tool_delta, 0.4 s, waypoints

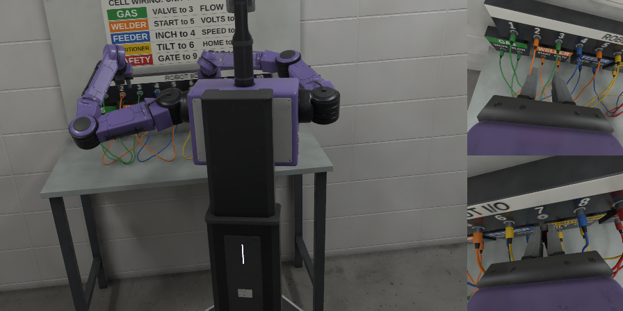R -137 597 2066, -7 71 70, 99 0 10, 15. L -465 522 1917, -7 71 71, 100 0 9, 30. Base. Camera 1628, -2 41 91, 100 6 0

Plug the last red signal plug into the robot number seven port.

R500499502500500500485 L500500500 B500500500
